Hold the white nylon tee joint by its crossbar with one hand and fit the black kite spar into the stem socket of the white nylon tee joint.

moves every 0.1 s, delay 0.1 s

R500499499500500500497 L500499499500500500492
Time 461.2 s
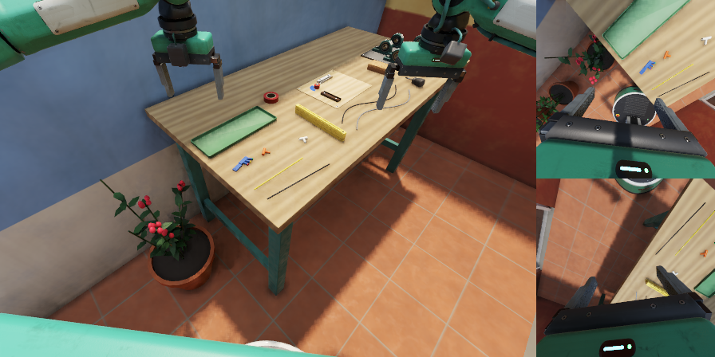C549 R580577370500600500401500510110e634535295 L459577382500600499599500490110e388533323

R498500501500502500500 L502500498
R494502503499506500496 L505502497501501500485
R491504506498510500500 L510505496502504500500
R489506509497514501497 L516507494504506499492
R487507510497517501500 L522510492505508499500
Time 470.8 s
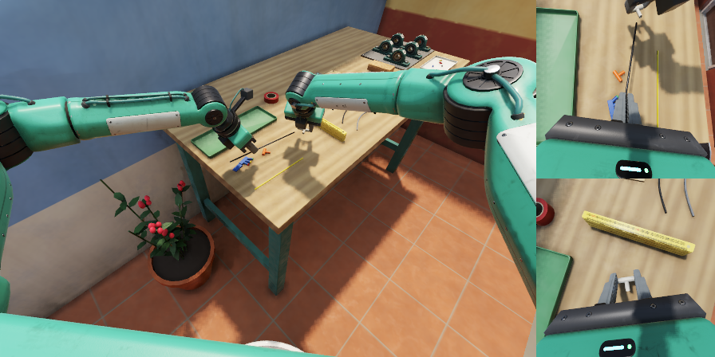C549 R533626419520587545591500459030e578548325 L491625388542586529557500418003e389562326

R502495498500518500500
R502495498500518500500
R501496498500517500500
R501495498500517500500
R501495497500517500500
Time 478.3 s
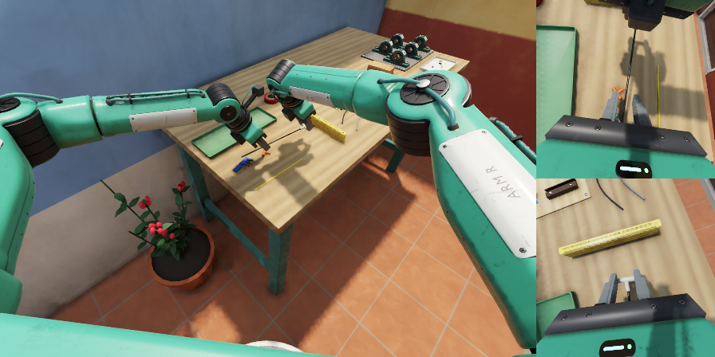C549 R534624418540587527557500418030e561553327 L499627395544585530556500417026e397564330

R501499498 L500489498e501493501
R502501496500499500500 L498480497
R503504494500498500500 L495471495
R503511492500496501500 L491468492
R503519494500494501500 L487469490
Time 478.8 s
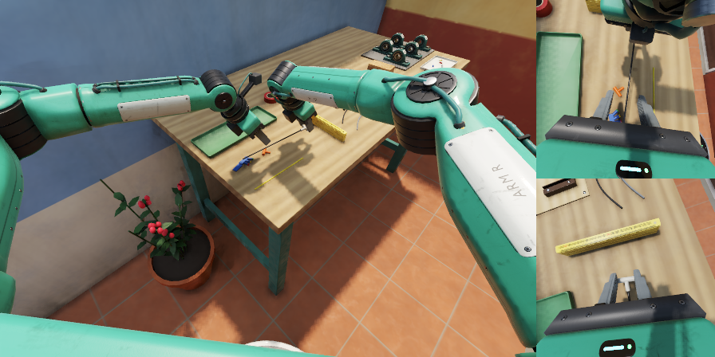C549 R534626417539588529560500420030e565552327 L497615393544585530556500417045e393557329

R502522496500495501500 L486475491
R501519498 L489484493
R501513499 L494491495
R501508499
R501503498
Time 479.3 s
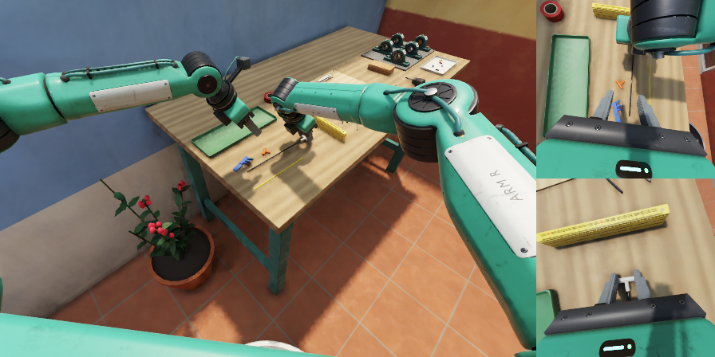C549 R535635416537588530563500422030e566556327 L491607390544585530556500417045e388554326

R501501498
hold
hold
R501499499501500500514
hold
hold
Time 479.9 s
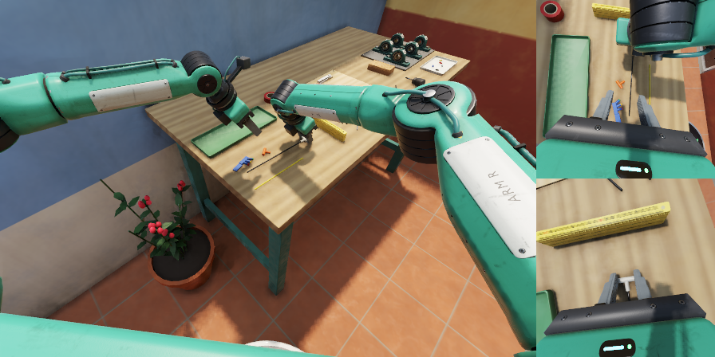C549 R535636416537588531563501422044e566557327 L491607390544585530556500417045e388554326

hold
R501498498
R501493498
R501486498
R501477499
R501469499500500500520
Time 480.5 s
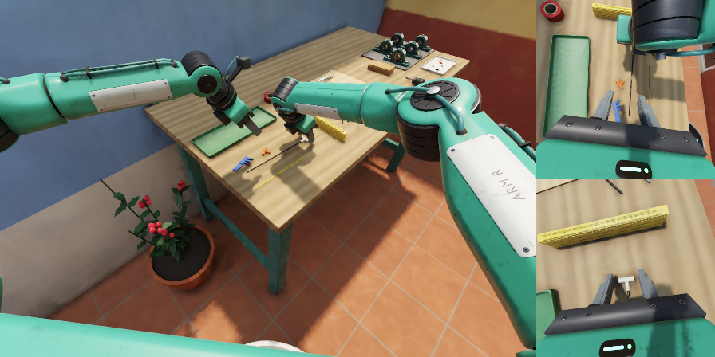C549 R535633416537588531563501423044e567555327 L491607390544585530556500417045e388554326

R500464499e498481499
R500461498
R500463498
R501468499
R501478499
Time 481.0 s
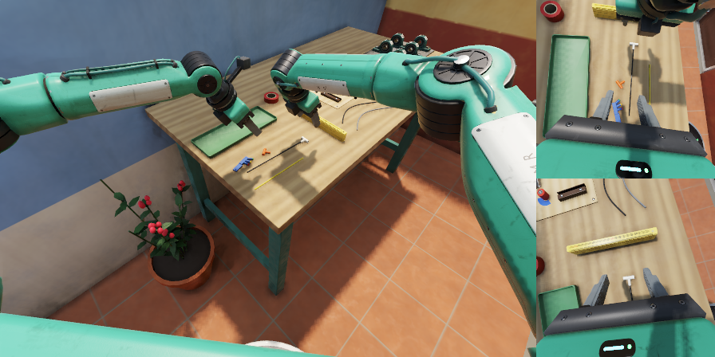C549 R534615416537588531563501423064e569543326 L491607390544585530556500417045e388554326

R501486499
R501494498
hold
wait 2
R501498499
hold
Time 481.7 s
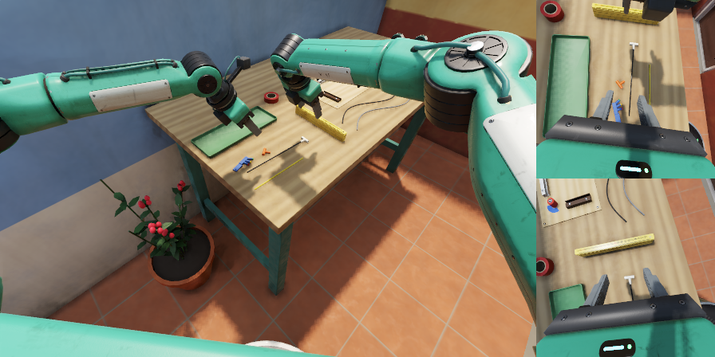C549 R534608416537588531563501423064e569540325 L491607390544585530556500417045e388554326

hold
hold
hold
hold
hold
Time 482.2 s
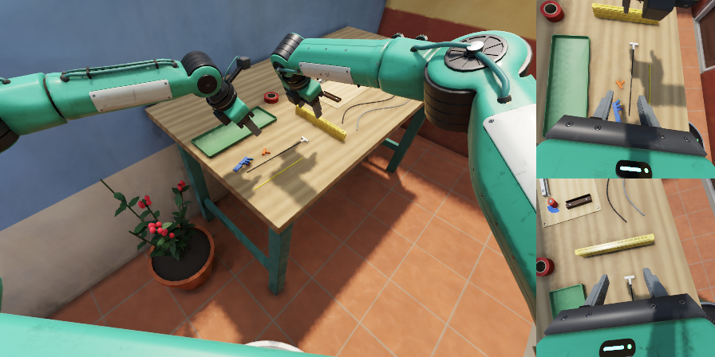C549 R534608416537588531563501423064e569540325 L491607390544585530556500417045e388554326

hold
hold
hold
hold
hold
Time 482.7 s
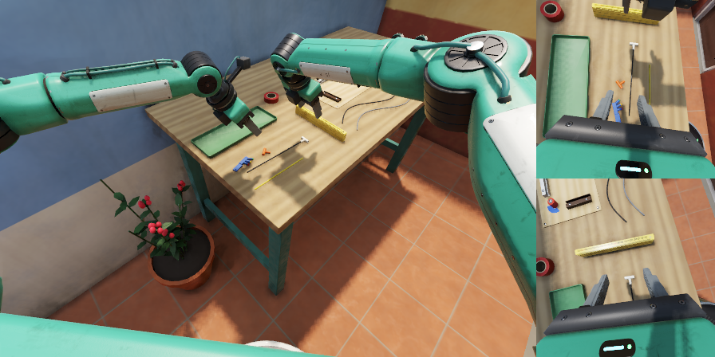C549 R534608416537588531563501423064e569540325 L491607390544585530556500417045e388554326

done
